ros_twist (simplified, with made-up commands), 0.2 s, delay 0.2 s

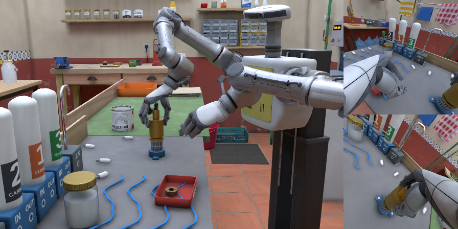R 555 -10 131, -1 1 -100, 99 -11 -1, 49, tips 13 18 134, 26 83 135, 7 84 135, -11 44 64. L 517 203 151, 32 -62 -72, -89 -45 0, 7, tips 16 -34 134, 17 -68 135, 7 -47 80, -11 -43 72. Base. Camera 900 1162 457, -32 -92 -23, -94 33 -1

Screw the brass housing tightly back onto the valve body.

right_twist: {linear: {x: 0.000, y: -0.003, z: -0.001}, angular: {x: -0.01, y: -0.01, z: -2.08}}
right_gripper: {position: 0.034}
right_thumb: {thumb_x: 0.000, thumb_y: 0.000, thumb_z: 0.000}
right_index: {index_x: 0.000, index_y: 0.000, index_z: 0.000}
right_middle: {middle_x: 0.000, middle_y: 0.000, middle_z: 0.000}
right_ring: {ring_x: 0.000, ring_y: 0.004, ring_z: -0.005}
left_twist: {linear: {x: 0.000, y: 0.000, z: 0.000}, angular: {x: 0.00, y: 0.00, z: 0.00}}
left_gripper: {position: 0.007}
left_thumb: {thumb_x: 0.000, thumb_y: 0.000, thumb_z: 0.000}
left_index: {index_x: 0.000, index_y: 0.000, index_z: 0.000}
left_middle: {middle_x: 0.000, middle_y: 0.000, middle_z: 0.000}
left_ring: {ring_x: 0.000, ring_y: 0.000, ring_z: 0.000}
cmd_vel: {linear: {x: 0.000, y: 0.000}, angular: {z: 0.00}}
